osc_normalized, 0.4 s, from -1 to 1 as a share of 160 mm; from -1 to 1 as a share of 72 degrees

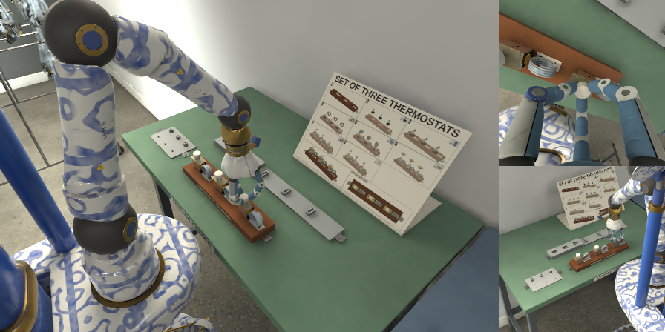R 380 67 936, 3 -5 -100, 11 -99 6, 18, tips 0 -16 146, 16 9 146, -15 8 146. Base. Camera 124 -490 1559, 34 68 -65, 89 -46 -2

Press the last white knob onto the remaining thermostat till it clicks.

[-0.001, 0.001, 0.017, 0.000, 0.000, 0.000, 0.96, 0.000, -0.014, 0.005, 0.021, 0.012, 0.015, -0.017, 0.012, 0.012, 0.000, 0.000, 0.000]
